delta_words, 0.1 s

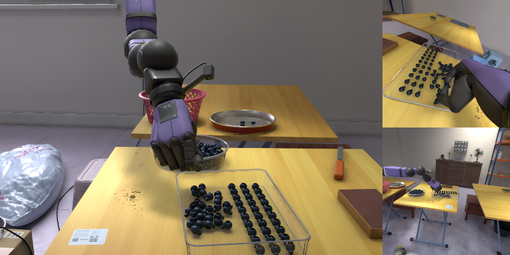R 12 291 722, 36 93 -3, -10 1 -100, 0, tips 18 34 104, 19 58 104, 7 35 82, -8 30 74, -18 32 66. Camera 892, 0 28 96, 100 1 0

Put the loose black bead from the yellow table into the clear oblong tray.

R right 29 down 2 near 11 ccw 7 tipright 1t500501499i500498499m500500501r500500499l500500501
